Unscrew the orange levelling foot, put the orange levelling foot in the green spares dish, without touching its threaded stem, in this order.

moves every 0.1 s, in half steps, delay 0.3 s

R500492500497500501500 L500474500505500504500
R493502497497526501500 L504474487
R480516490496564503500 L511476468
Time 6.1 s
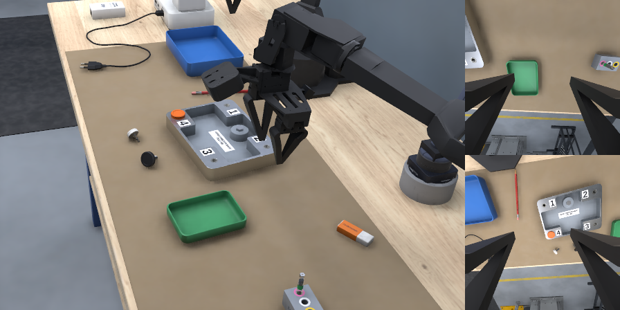C536 R504612528500600501534500406066 L523635436501600499533499406066

R464536483496602503500 L519472442504500506500
R451558477499622502500 L526458422
R442574472500630500500 L532452405
R439586471498630499500 L538456394
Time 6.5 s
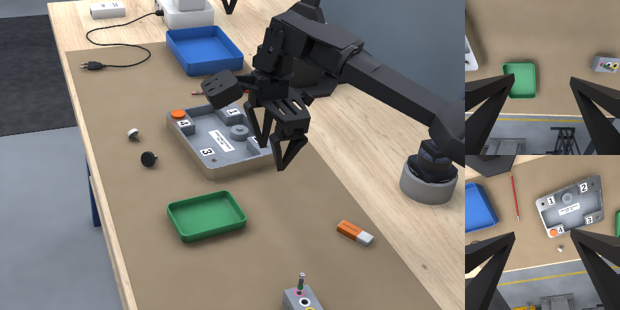C536 R503613528500600499516500401066 L523638434503600498533497406066

R439594471498630499500 L539458386
R442602472498632499500 L542462380
R448608475498632499500 L544464379
R452610479498632499500 L544466381
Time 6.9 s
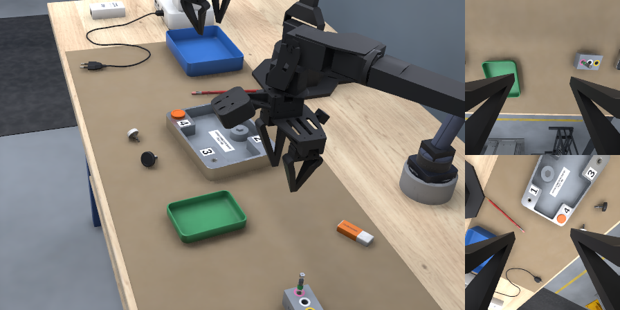C536 R496622524499600499455499411066 L527637423503600498533497405066

R459608483498630499500 L544468386
R468606487498630499500 L541472391
R478598490498632499500 L537474400
R486586493498632499500 L531474413
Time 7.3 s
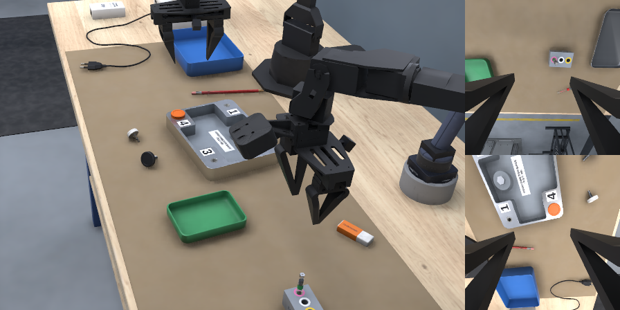C536 R487640519499600499404499473066 L534636403503600499533498405066

R493564497498606499500 L525476434
R496540500498566499500 L515476459
hold
hold
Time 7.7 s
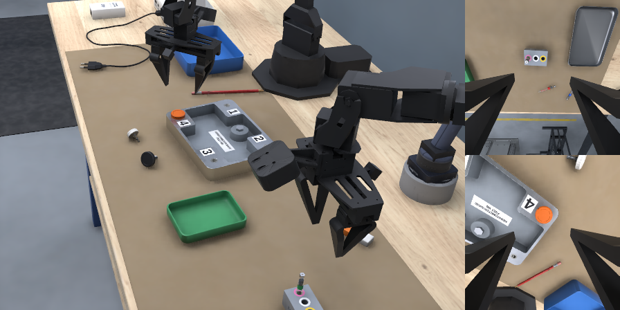C536 R483655518499600499410499544066 L540636388502600500533499405066

R498504499500504500494
R496510494
R494520488498502499491
R490532484
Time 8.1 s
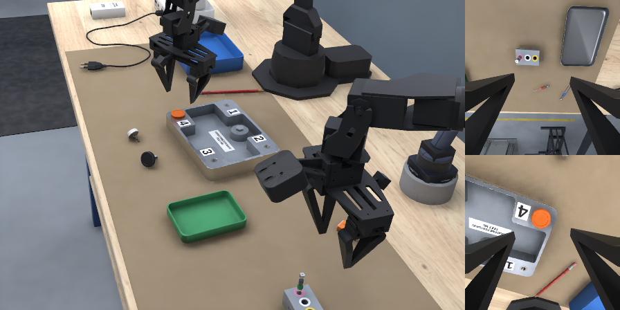C536 R483658518499600499420500560065 L541635385502600500533499406066

R490542484497502501494
R492544485497502501500
R495542491
R498530495498502499500
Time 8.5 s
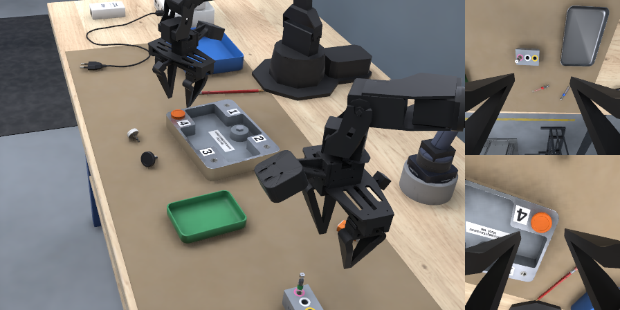C536 R482662517500600499421500561048 L541635385502600500533499406066

hold
R501508498
hold
R500502500498500499492
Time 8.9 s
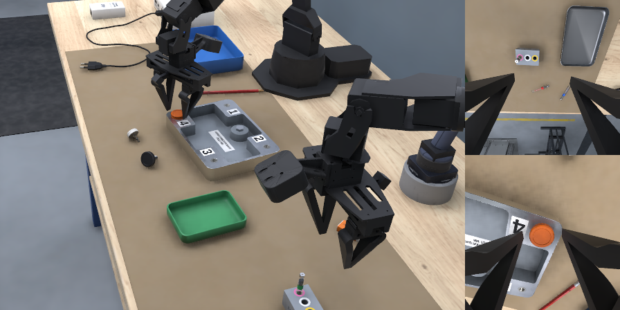C536 R481668516500600498421501562046 L541635385502600500533499406066

R502502501
R502504501500500500478
R502504501
hold
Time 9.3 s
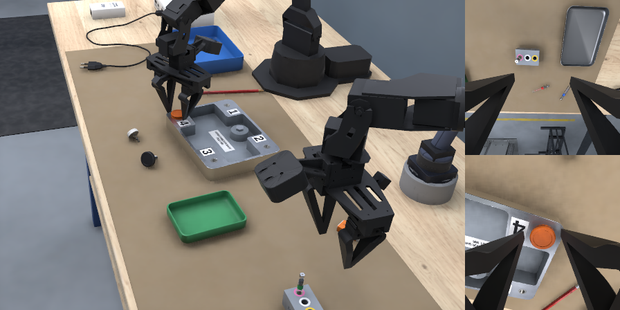C536 R481668515500600498421501562039 L541635385502600500533499406066

hold
R501502498500492500500
R499496497499450502490
R495490496499400502500
R496488494498360504500
